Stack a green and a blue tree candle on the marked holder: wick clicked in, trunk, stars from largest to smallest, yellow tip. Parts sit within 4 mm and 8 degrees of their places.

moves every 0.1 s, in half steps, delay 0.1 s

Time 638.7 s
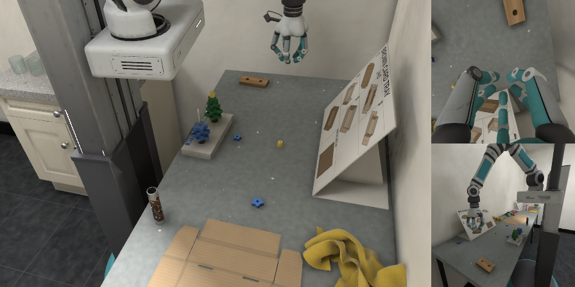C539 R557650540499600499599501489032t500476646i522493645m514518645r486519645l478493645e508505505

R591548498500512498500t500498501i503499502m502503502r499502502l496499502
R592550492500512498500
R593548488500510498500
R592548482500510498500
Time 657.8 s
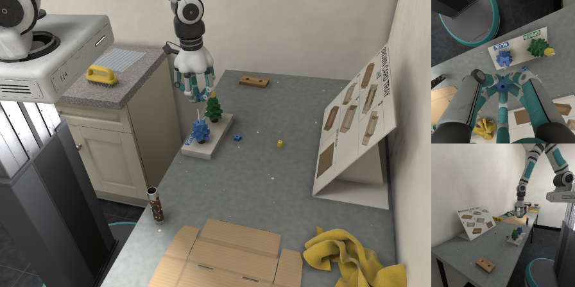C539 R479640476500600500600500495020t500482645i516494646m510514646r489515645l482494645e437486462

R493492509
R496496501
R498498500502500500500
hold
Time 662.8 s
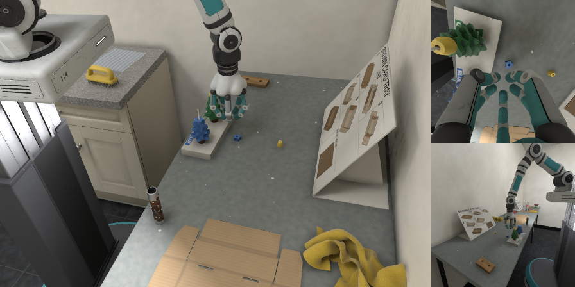C539 R502667485500600499547499412026t500479647i520494646m512517646r488517647l480493646e459512471

R514536502502530500500
R508532501502522498500
R502522500500512498500
R500510500
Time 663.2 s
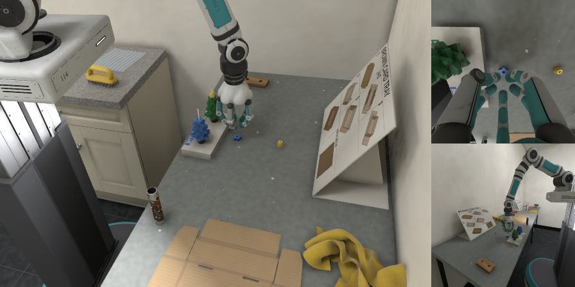C539 R506675486500600500526500403026t500479647i520494646m512517646r488517647l480493646e464520472

R498502500
hold
hold
R498514500500498500500
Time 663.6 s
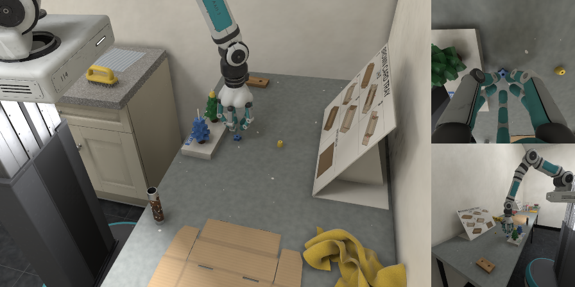C539 R506677486500600500524500403026t500479647i520494646m512517646r488517647l480493646e464522472

R498530500500494500500
R498542500500494500500
R498544500500496500500
R496536497
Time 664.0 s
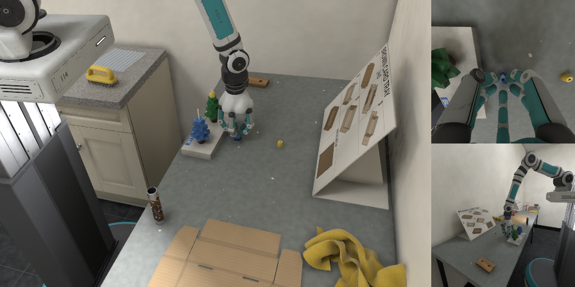C539 R506685486500600499528500404026t500479647i520494646m512517646r488517647l480493646e467529473

R498522498t500502500i499500500m500500501r501499500l501501500
R498510500t500505500i496501500m498497500r503496500l504502500
R498504500t500505500
Rt500504500i496501500m497496500r503496500l505501500
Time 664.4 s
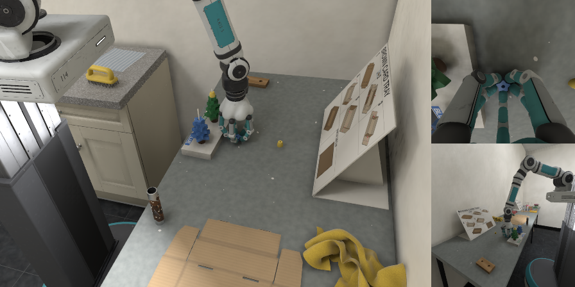C539 R506689486500600500528500404022t500482647i518494646m511516647r489515647l482494647e468532474

Rt500502499i497501499m498497499r502497499l503501499
Rt500505497i493502496m496494496r505493496l507502496
Rm496494496
R498498498500498498500
R496486499500496498500
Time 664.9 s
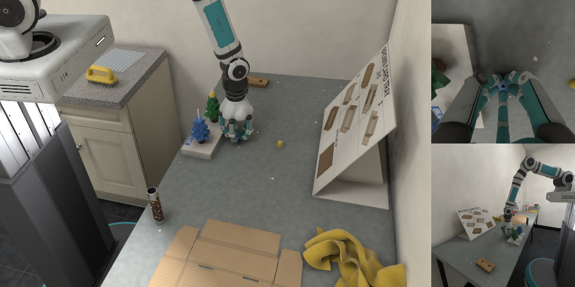C539 R506689486500600499528500404016t500484646i515495646m510513646r490513646l485495646e468532474

R496472499500490500500
R496462497500478500500
R494460497500468500500
R492460497500462500500
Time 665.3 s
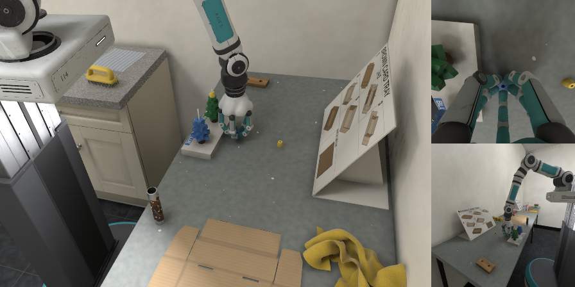C539 R506683486501600500539499408016t500484646i515495646m510513646r491513646l485495646e466526473

R488460496500462500500
R486458496500462500500
R485460496500460500500
R485462494500460502500
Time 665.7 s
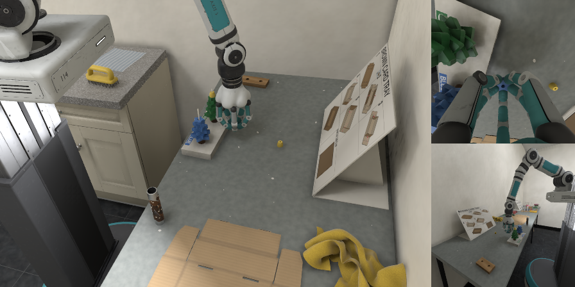C539 R504675486501600500564499423016t500484646i515495646m510513646r491513646l485495646e462518472

R483462493500462502500
R481462493500462500500
R479464495500462500500
R479464495500462500500
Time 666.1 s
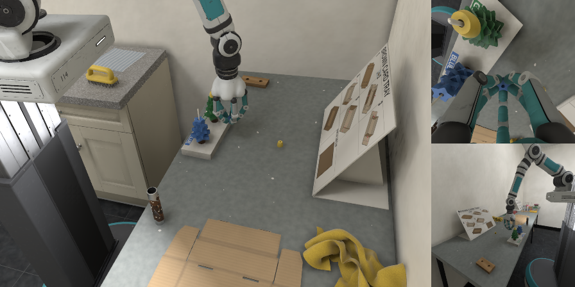C539 R501668485500600500581499441016t500484646i515495646m510513646r491513646l485495646e460512471

R477466492500462500500
R475466492500460500500
R475466492500460500500
R475466492500462502500
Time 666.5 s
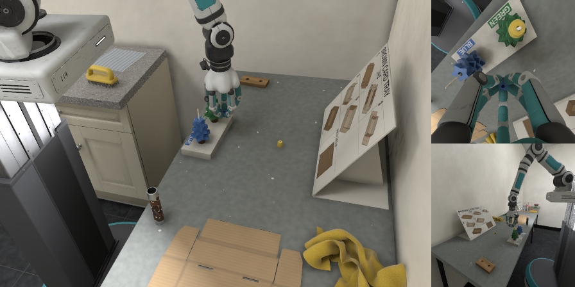C539 R496661483501600500594499467016t500484646i515495646m510513646r491513646l485495646e455505469

R475468492500462502500
R475468492500462500500
R473468492500462500500
R471468491500462500500
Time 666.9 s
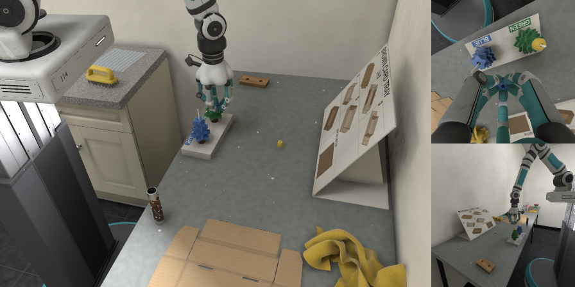C539 R491654482500600500600500495016t500484646i515495646m510513646r491513646l485495646e450499468

R471470489500462500500
R471470489500460500500
R471470491500460502500
R471470491500462502500
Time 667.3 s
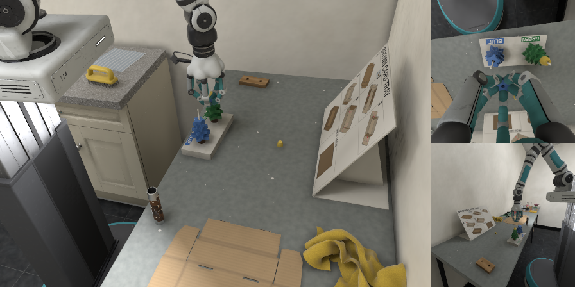C539 R486648480501600500597499524016t500484646i515495646m510513646r491513646l485495646e444493466

R471470491500464500500
R471472489500468500500
R473476492500474500500
R481482493500486500500
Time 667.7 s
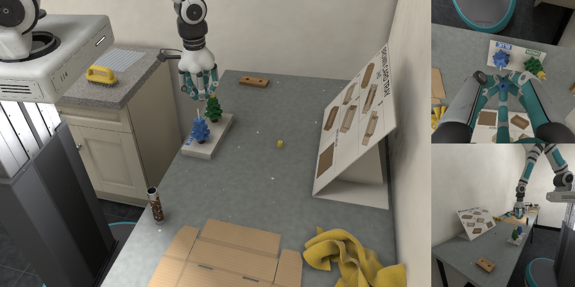C539 R479641479500600500586500551016t500484646i515495646m510513646r491513646l485495646e436486463

R488488496
R494494497
hold
hold
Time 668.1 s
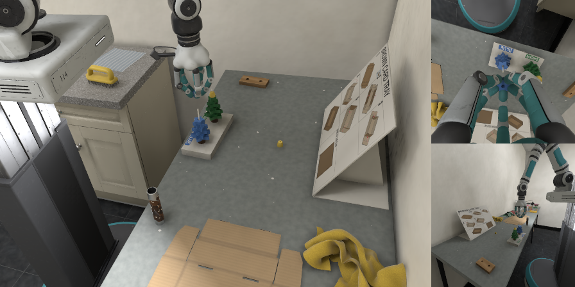C539 R477639478500600500584500555016t500484646i515495646m510513646r491513646l485495646e435485463

R498514498
R498532498
R498544498
R498544500
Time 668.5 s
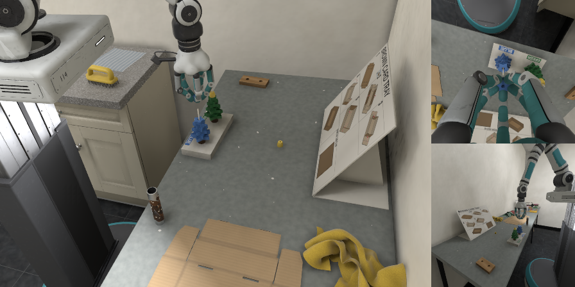C539 R477645478500600500584500555016t500484646i515495646m510513646r491513646l485495646e439489465

R498534500
R496522497
R496516497i495502498m496496497r503494496l505501498
R496518497
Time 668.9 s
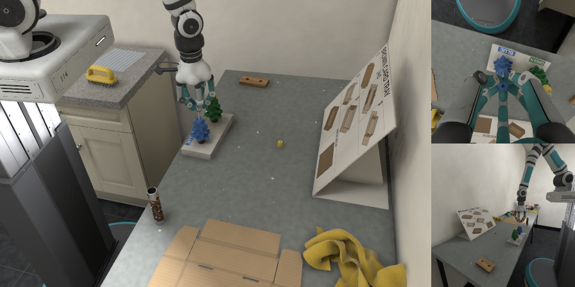C539 R477651478500600500584500555016t500484646i515495646m510513646r491513646l485495646e443492466

R498528500
R498536500
R498534500
R496526497t500504498i496501498m497497498r503496497l504501498
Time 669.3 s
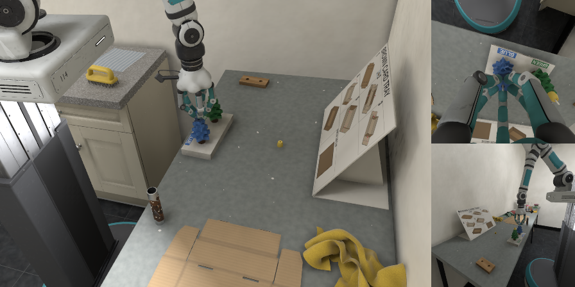C539 R477659478500600500584500555016t500484646i515495646m509513646r490512646l485495646e449498468

R496514497t500501499i499500499m499499499r501499499l501500499
Rt500499500i501500500m501500500r500501500l499500500
Rm501501500
Rt500499500i501500500r499501500l499500500
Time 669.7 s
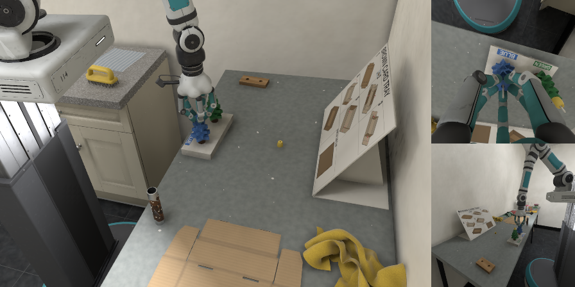C539 R477661478500600500584500555019t500483646i516494646m510514646r490514646l483495646e450500468

Rt500499500i501500500m500501500
Rt500498500i502499500m501502500r498502500l498499500
Rt500498500r499501500
Rt500498500i502499500r499502500l498499500
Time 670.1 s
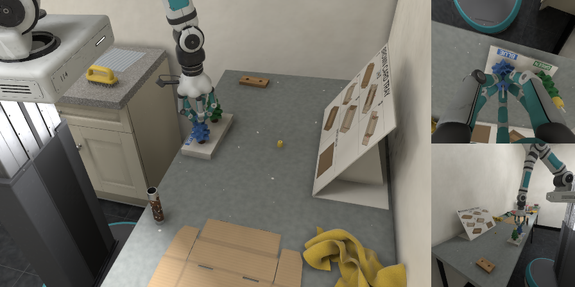C539 R477661478500600500584500555023t500480646i518494646m511516646r488515646l482494646e450500468

Rl498499500
Rt500499500m501501500
Ri501500500
Rm501501500
Rm501501501r500501501
hold
R498496498t500497500i503499500m502502500r498502500l498500500
R498484498m502502500r498502500l497499500
R498468498
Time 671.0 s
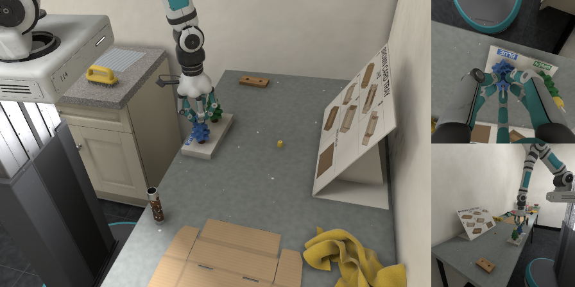C539 R477660478500600500584500555027t500479646i520493646m513518647r487517647l480493646e450500468

R498450500
R500442498
R517452497500504500500
R539472496500508500500
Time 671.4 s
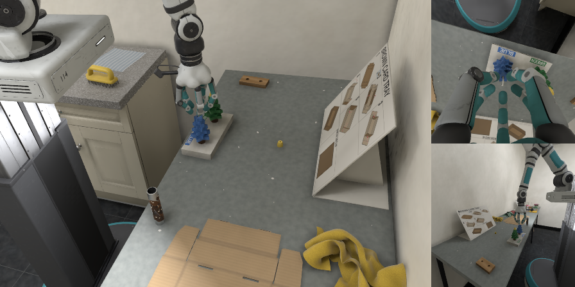C539 R478651478500600500584500555032t500476646i522493646m514519646r486519647l477492646e444493466

R569500497500510500500
R592522494500512500500
R603536492500514500500
R602542494500516500500
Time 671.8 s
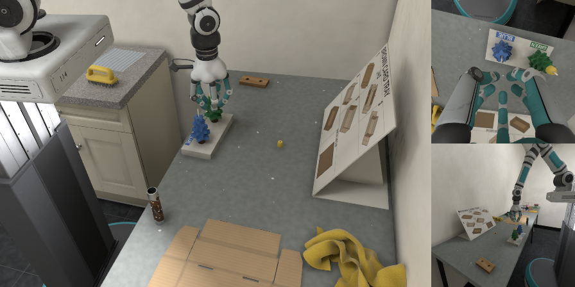C539 R491650477500600500587500549032t500476646i523493646m514519646r486519647l477492646e448496464

R598546493500516500500
R596550493500514498500
R596552493500514498500
R596552493500514498500
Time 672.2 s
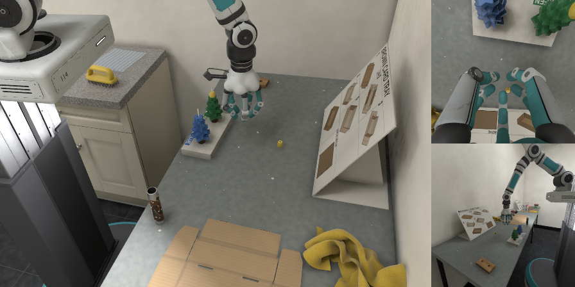C539 R513661476499600500592501538032t500476646i523493646m514519646r486519647l477492646e461511464

R590548494500514498500
R578544494500512498500
R559534495500510498500
R541524496
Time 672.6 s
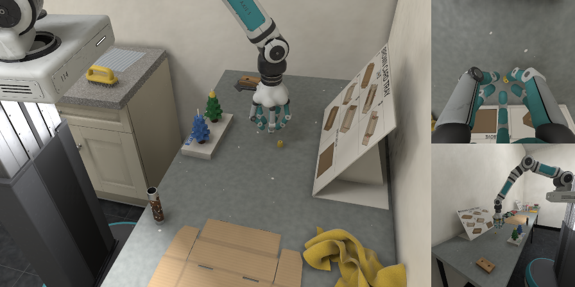C539 R533672475499600500596501529032t500476646i523493646m514519646r486519647l477492646e470529462

R525512498
R512506498
hold
hold
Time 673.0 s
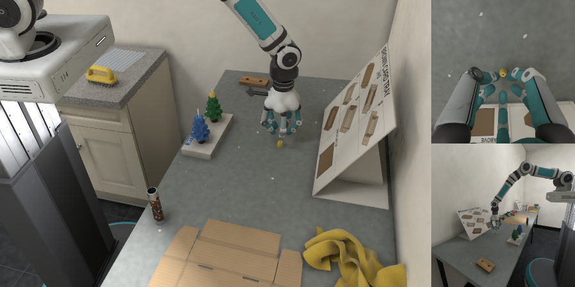C539 R540675475500600500596500527032t500476646i523493646m514519646r486519647l477492646e472537462

hold
R498514500
R498534500
R496548497
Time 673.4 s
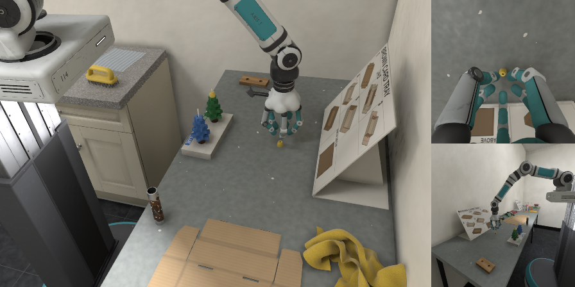C539 R540678475500600500596500527032t500476646i522493646m514519646r486519647l477492646e473540462

R498550498
R498540498
R496524499t500501500m499499500r501499500l501501500
R498510500t500504500i496501500m497496500r503496500l504502500
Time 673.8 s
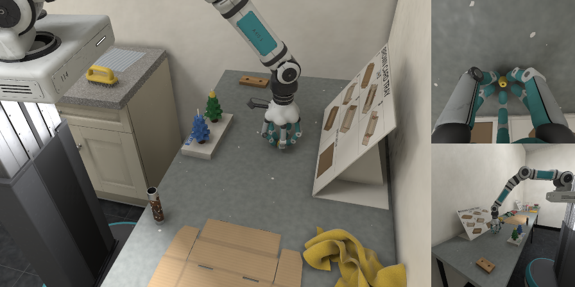C539 R540687475499600500596501527032t500476646i522493646m514519646r486519647l477492646e474547462

Ri493502500l508503500
R496500497t500504500m497496500r503496500l504501500
Rt500504500m497496500r504496500l505501500
Rt500504500i496502500m497496500r503496500l504501500
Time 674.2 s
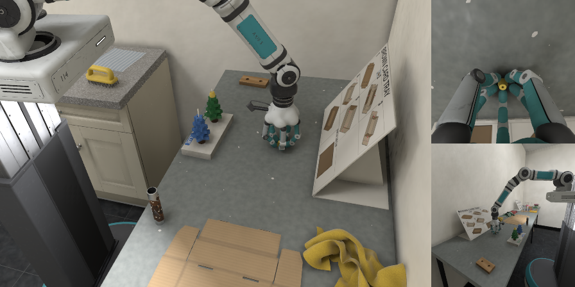C539 R540689475500600500596500527023t500480646i518494646m512516647r488516647l483494647e474548462

Ri499501500m498498500r501499500l502501500
Rt500503498i495502497m497496497r503496497l505502497
Rt500504497i493502495m496494495r505494495l507502495
R498498500m496494496l507502496
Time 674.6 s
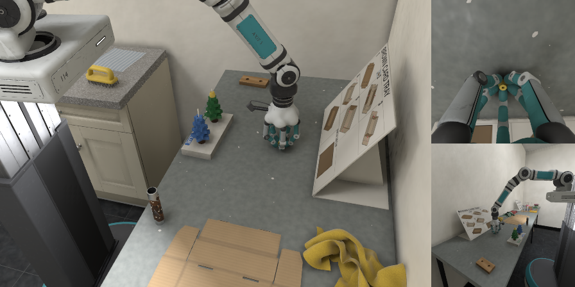C539 R540689474500600500596500527016t500484646i515495646m509513647r491513647l485495647e474548462

R498486500i494502497m497496497r504495497
R494470499r503495498
R482450499
R465436501r503495497
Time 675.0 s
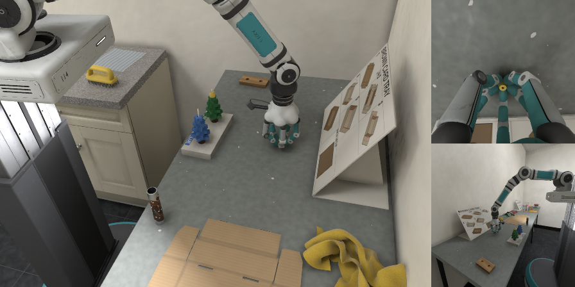C539 R539686475500600500596500527015t500484645i515495645m509512645r491512646l485495646e474545462

R443428501
R427428503
R417430503
R412434504
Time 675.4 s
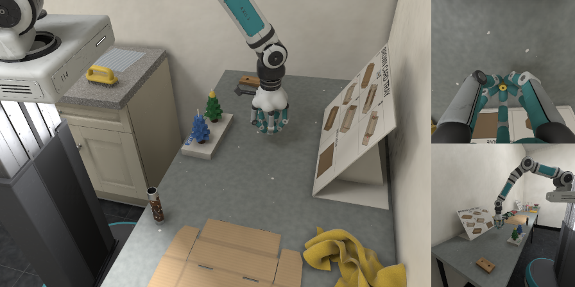C539 R529672475501600500596499527015t500484645i515495646m509512645r491512646l485495646e469527463

R412436504
R411440502
R409442502
R408442504
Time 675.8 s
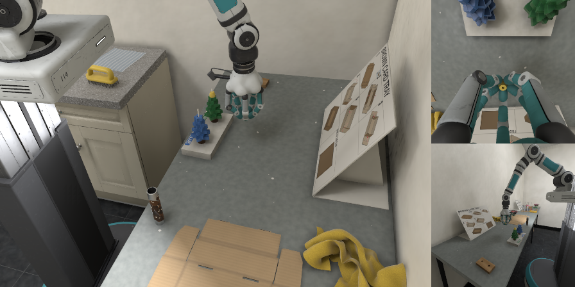C539 R510659476501600500596499527015t500484645i515495646m509512645r491512646l485495646e459508464

R408444504
R408446504
R417452503
R429458503
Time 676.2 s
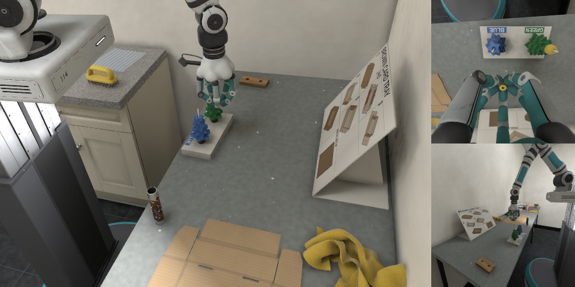C539 R491647477501600500596499527015t500484645i515495646m509512645r491512646l485495646e446494464

R445470501
R462478500
R476486500
R486492500
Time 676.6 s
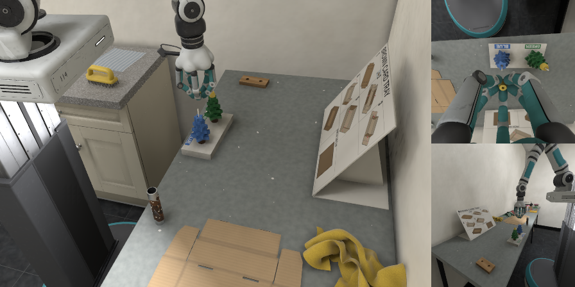C539 R478640478500600500596500527015t500484645i515495646m509512645r491512646l485495646e435485463

hold
R496498497i493501497m498497499l506501497
hold
hold
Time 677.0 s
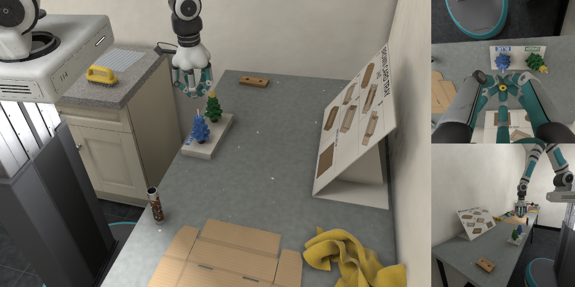C539 R477639478500600500596500527015t500484645i515495646m509512645r491512646l485495646e435485463

hold
hold
hold
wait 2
R498512498
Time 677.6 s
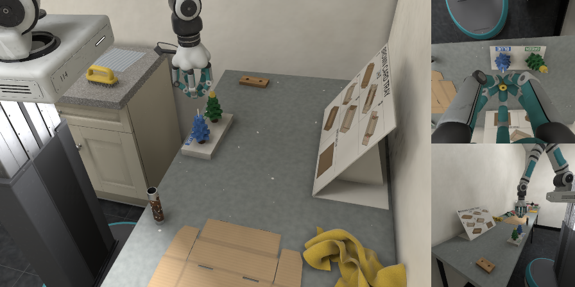C539 R477639478500600500596500527015t500484645i515495646m509512646r491512646l485495646e435485463

R498528498
R500542498
R500544500
R498534500
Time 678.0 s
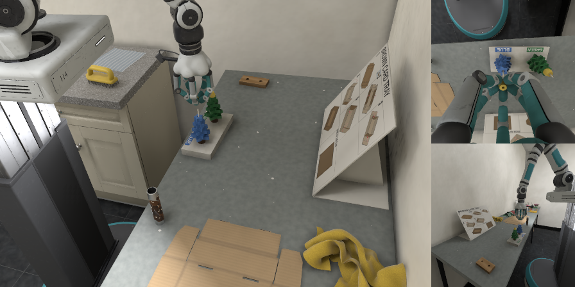C539 R478646478500600500596500527015t500484645i515495646m509512646r491512646l485495646e439489464

R496522497
R496514497
R498512498
R498506500
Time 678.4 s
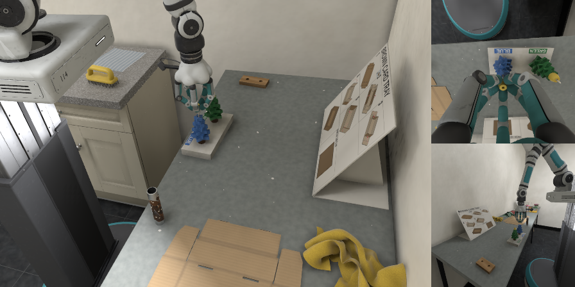C539 R478651478500600500596500527015t500484645i515495646m509512646r491512646l485495646e444493466

hold
hold
hold
R496512497
R496524497i492502496r502496498
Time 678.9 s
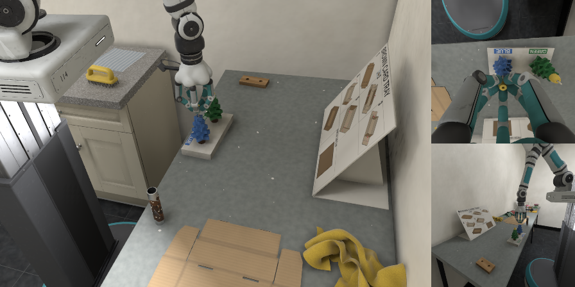C539 R478652478500600500596500527015t500484645i515495646m509512646r491512646l485495646e445493466

R498526498
R498518498t500503499i494502497r502497498l505501498
R496510497t500501499i498500499m499499499r501499499l502500499
Rt500499500i501500500m501500500r500500499l499500500
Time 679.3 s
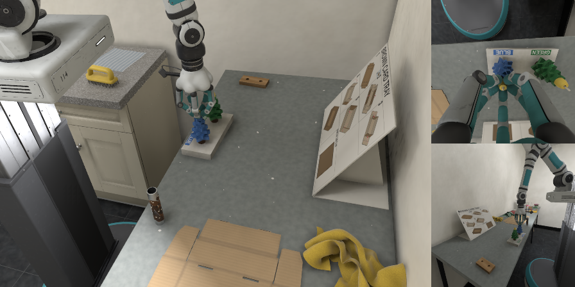C539 R477657478500600500596500527015t500484645i514495646m509512646r491512646l485495646e448497468

Rm501501500r500501500
Rt500499500i501500500r500501500
Rt500499500i501499500m501501500r499501500l499500500
Ri501499500m501501500r499501500l499499500
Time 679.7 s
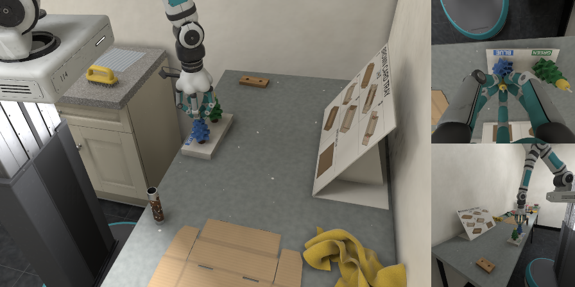C539 R477658478500600500596500527017t500483646i516495646m510513646r491513646l484495646e449498468

hold
Rt500499500i502500500m501502500r499502500l498499500
Ri502500500m501502500r498502500
Rt500498501m501502501r498502501l498500501
R498496500t500497501i503499501m502503501r498503501l497500501
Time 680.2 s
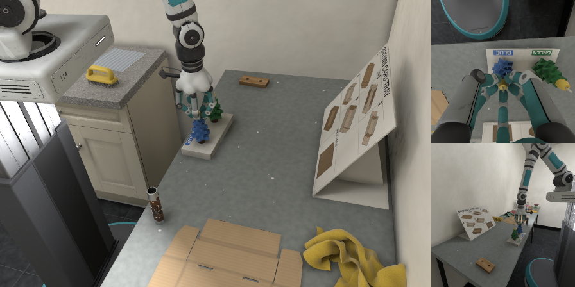C539 R477658478500600500596500527021t500481646i518494646m511515646r489515646l482494646e449498468

R498484500t500494501i506498501m503505501r497505501l494498501
R498468498t500491500i509497500m505508500r495507500l491497500
R497446493t500489500i511497500m506509500r494509500l489497500
R495432483t500489500i511496500m507510500r493510500l489496500
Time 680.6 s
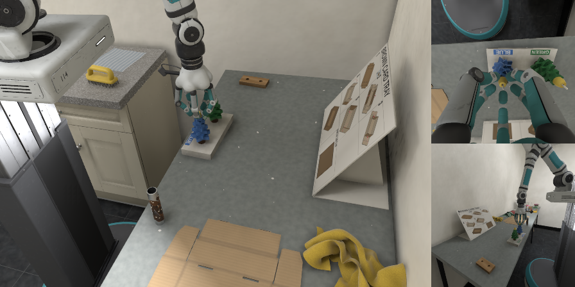C539 R477655478500600500596500527032t500475647i523492647m514519647r486519647l477492647e446495467

R489428456t500490500i510497500m506509500r493509500l490497500
R483434426
R480446406500502500500
R478458397m501501500r499501500
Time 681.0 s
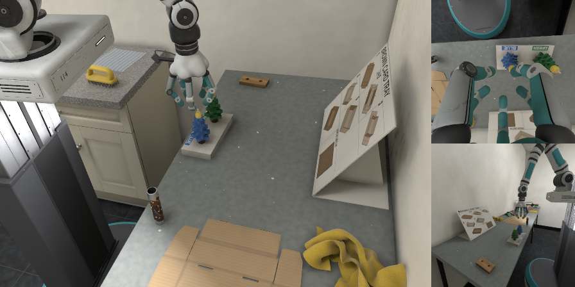C539 R475639467500600501596500527058t500462646i535489646m521530647r478530646l465489647e432482455

R479470402
R480478410
R485484429
R490490450
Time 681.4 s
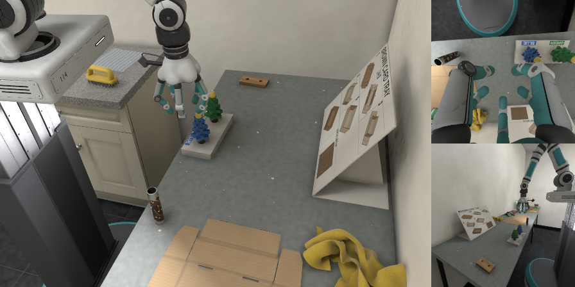C539 R471633447500600501597500526060t500462646i536488646m522531647r478531646l464488647e426478446

R493494470
R495496483
R497498491
hold
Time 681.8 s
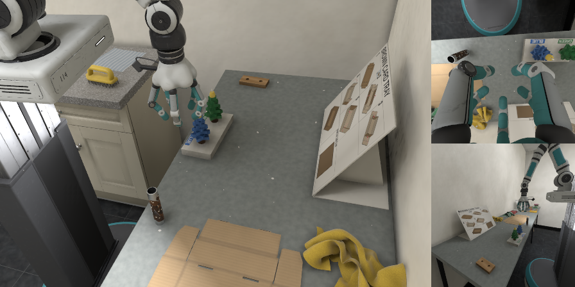C539 R470632441500600500597500526060t500462646i536488646m522531647r478531646l464488647e425478444

hold
hold
hold
hold
